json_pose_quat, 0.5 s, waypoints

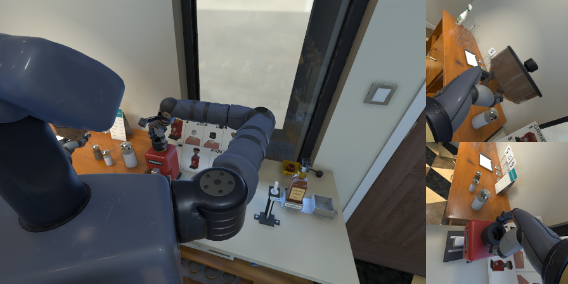R 581 -98 239, 0 0 -100, 86 51 -1, 52, tips 15 13 125, 24 80 125, 7 80 125, -10 43 56, -22 41 51. L 589 172 304, 75 -66 -4, -66 -75 4, 18, tips 18 -38 124, 24 -80 129, 3 -63 127, -13 -113 120, -31 -111 98. Base. Camera -162 -162 763, 78 -18 -59, -23 -97 0
{"right": {"position": [0.581, -0.098, 0.239], "rotation": [0.001, -0.494, -0.870, 0.003], "gripper": 0.052, "thumb": [0.015, 0.013, 0.125], "index": [0.024, 0.080, 0.125], "middle": [0.007, 0.080, 0.125], "ring": [-0.010, 0.043, 0.056], "little": [-0.022, 0.041, 0.051]}, "left": {"position": [0.589, 0.172, 0.304], "rotation": [0.257, 0.682, -0.239, 0.642], "gripper": 0.018, "thumb": [0.018, -0.038, 0.124], "index": [0.024, -0.080, 0.129], "middle": [0.003, -0.063, 0.127], "ring": [-0.013, -0.113, 0.120], "little": [-0.031, -0.111, 0.098]}, "base": [0.000, 0.000, 0.000]}

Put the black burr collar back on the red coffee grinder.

{"right": {"position": [0.582, -0.097, 0.238], "rotation": [-0.001, -0.841, -0.541, 0.002], "gripper": 0.037, "thumb": [0.019, 0.052, 0.114], "index": [0.022, 0.060, 0.122], "middle": [0.006, 0.061, 0.120], "ring": [-0.011, 0.043, 0.056]}, "left": {"gripper": 0.003, "thumb": [0.021, -0.057, 0.118], "index": [0.022, -0.069, 0.128], "middle": [0.003, -0.059, 0.126], "ring": [-0.014, -0.113, 0.120], "little": [-0.031, -0.112, 0.097]}}
